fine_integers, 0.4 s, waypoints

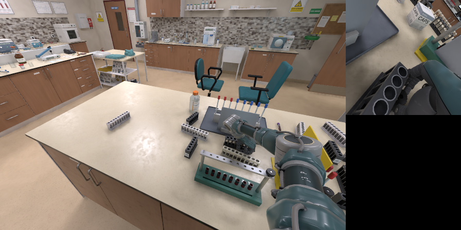R 402 -657 18, -5 5 -100, -64 -77 0, 22, tips 15 26 125, 24 64 126, 6 63 125, -10 40 66, -22 39 60. Base. Head -29 35. Camera 130 -49 658, 71 -39 -58, -48 -88 0
40151,-65692,1767,-29267,10626,926,2199,1467,2635,12453,2434,6381,12599,595,6287,12537,-966,4013,6583,-2171,3907,5959,0,0,0,-4988,6190

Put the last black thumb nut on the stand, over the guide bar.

40159,-65672,1752,-29273,10596,1045,552,1571,3513,12251,2360,5804,12477,594,6006,12511,-966,4013,6283,-2071,3907,5659,128,-30,-5,-4968,6172
